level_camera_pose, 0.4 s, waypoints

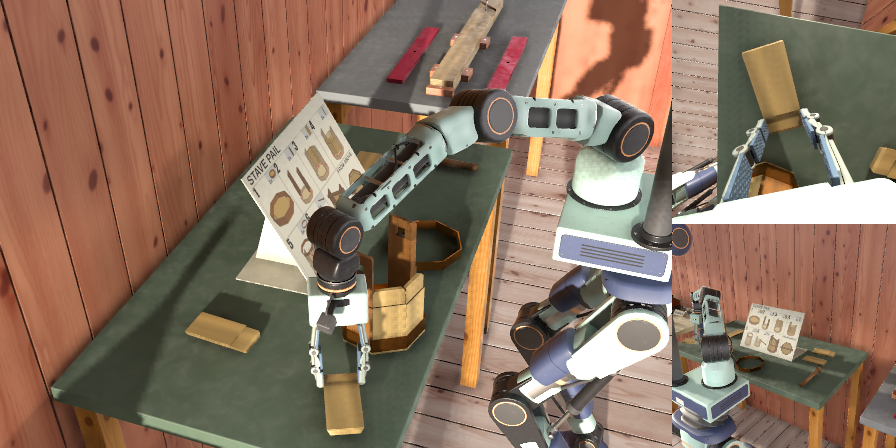R -21 992 989, 0 100 -7, -100 0 -6, 57. Base. Camera 1856, -2 57 82, 100 3 0
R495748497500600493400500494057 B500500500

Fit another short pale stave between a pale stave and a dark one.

R501734484498596473412486455047
